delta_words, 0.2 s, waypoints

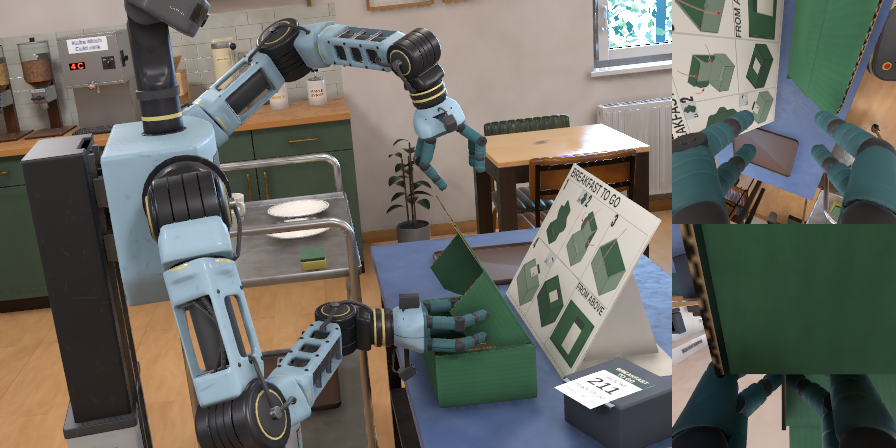R 167 532 1221, 100 6 -1, 1 -3 100, 0, tips 18 -7 130, 19 7 130, -19 7 130, -19 -6 130. L 176 337 1439, 28 95 14, -95 30 -14, 55, tips 19 36 131, 19 -35 131, -19 -36 131, -19 36 131. Base. Camera 1511, -3 27 96, 99 10 0

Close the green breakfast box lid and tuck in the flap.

R down 1 near 1 tipaway 0t500515493i500481490m500476485r500519489 L right 10 down 2 near 53 cw 6 tipleft 1 open 1t500500500i500500500m500500500r500500500 B500500500
